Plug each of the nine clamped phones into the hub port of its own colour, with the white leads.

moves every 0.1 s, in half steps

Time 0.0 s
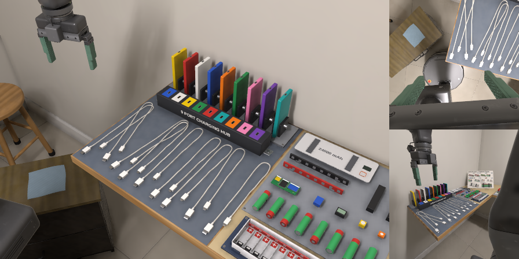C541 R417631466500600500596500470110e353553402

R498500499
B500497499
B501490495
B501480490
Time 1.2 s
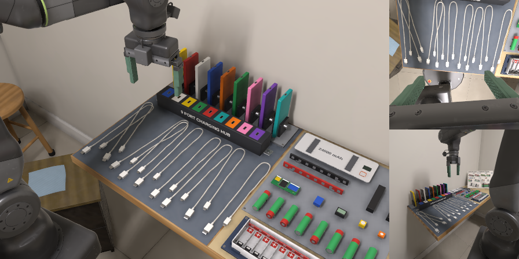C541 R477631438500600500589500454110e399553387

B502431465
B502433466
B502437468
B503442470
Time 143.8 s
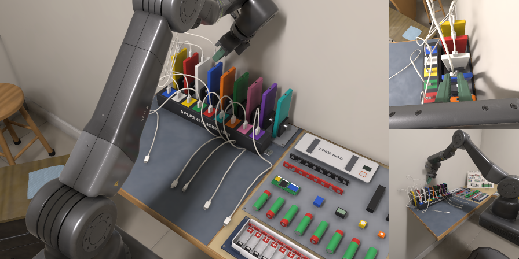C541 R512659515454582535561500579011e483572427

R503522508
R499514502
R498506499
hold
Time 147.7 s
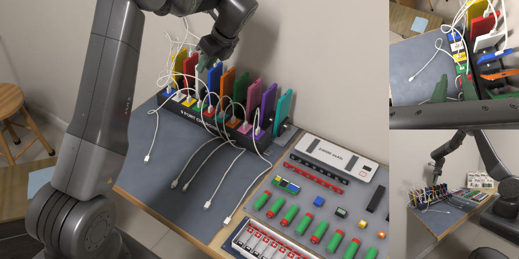C541 R499652489465592519575515565023e472555413

R448498376434542485500
R466518371431542486500
R484534371431544486500
R494544372431544486500
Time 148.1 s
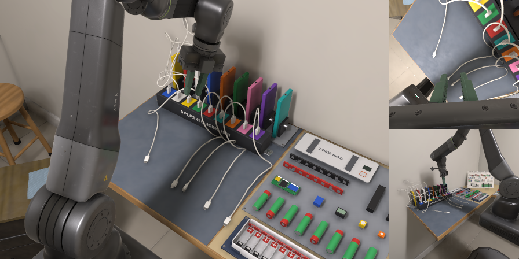C541 R493657462475595483592529527023e463549408

R498548374431542486500
R497550376431542486500
R497556380432542484500
R494564386432542484500
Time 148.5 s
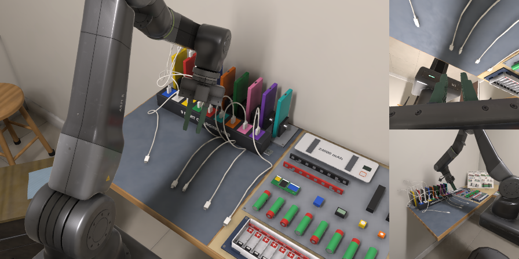C541 R492668437474580447596521484023e467554415

R487580404434542485500
R484594425439540488500
R482590451457528492500
R484576470476516495500
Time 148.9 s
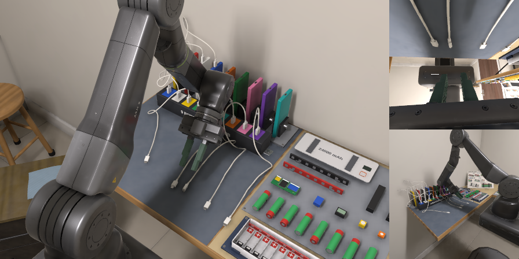C541 R490685424464560429590504457023e476571430

R485554481491506496500
R490538488
R496518496
R499506497
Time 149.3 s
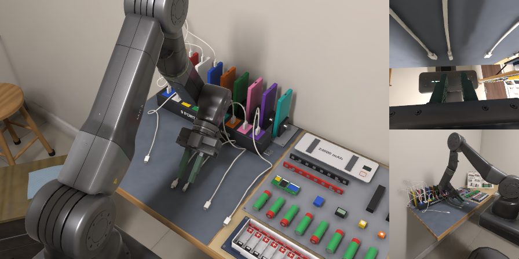C541 R488693421463558427589500455023e478577435

hold
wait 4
R500500500
hold
hold
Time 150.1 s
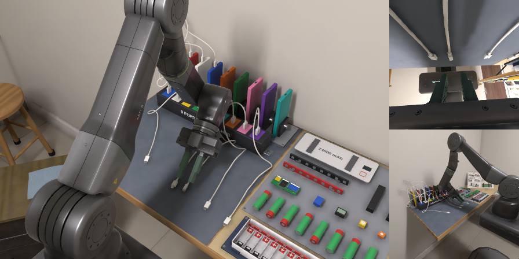C541 R488694421463558427589500455023e478578435

hold
R499508502
R500516504500498500500
R499526506
R499530506500498500500
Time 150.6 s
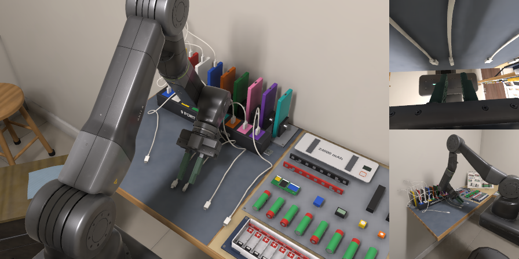C541 R488697422464558427590500456023e478580437

R500530504500498500500
R499526502
R498520499
R498512499
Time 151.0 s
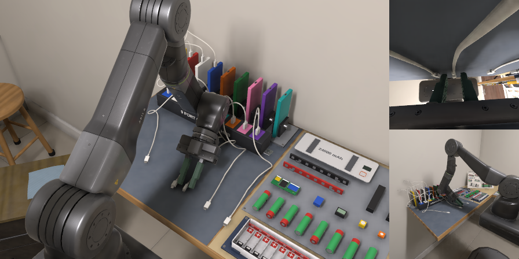C541 R488703423464557426590500456023e479585440

hold
hold
R501500498500500500477
hold
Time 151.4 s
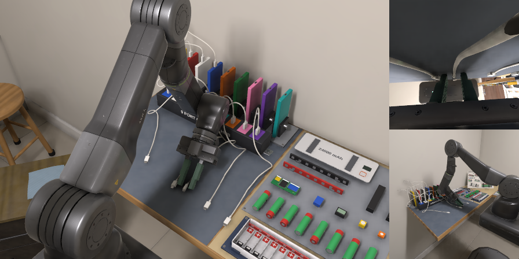C541 R488704423464557426590500456023e479586440

hold
hold
hold
hold
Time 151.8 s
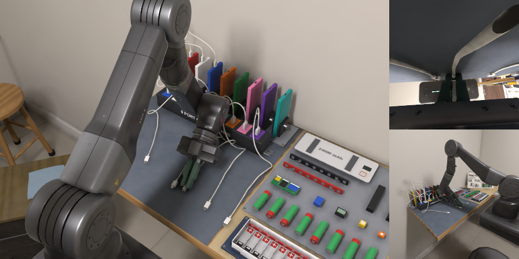C541 R488704423464557426590500456006e479586440

R499498497
hold
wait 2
R502484501
R503466504
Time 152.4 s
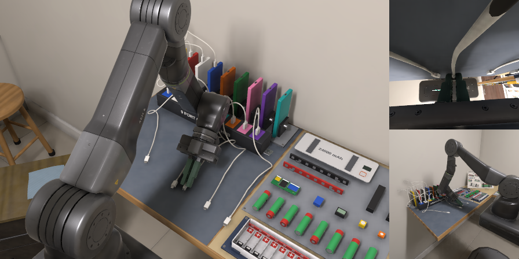C541 R488701424464557426590500456006e479585440

R506444505505500498500
R507424508512500495500
R512406517523502485500
R516396530534504477500
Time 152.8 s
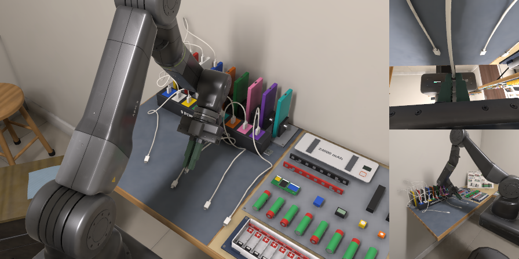C541 R490685427469569435590499455006e475570430

R522400551542506474500
R528410574547506472500
R533426595551506469500
R536438607552506468500
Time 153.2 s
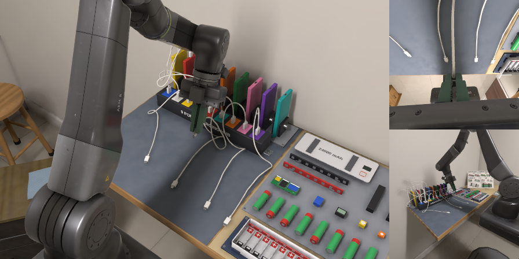C541 R496667444484592464587496451006e465552411

R535444614553506466500
R536444616555508465500
R537444619558508464500
R539446620558506464500
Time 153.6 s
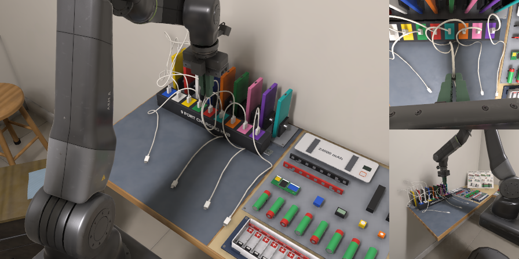C541 R504655469507600504583496444006e459545403

R540454622558506464500
R543466624558506464500
R548492620552506468500
R549518612542504474500
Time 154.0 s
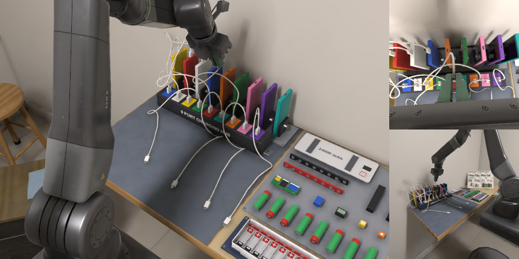C541 R513650495531587539580499440006e457546405

R545536594525502486500
R535542569512500495500
R524540541
R514534521
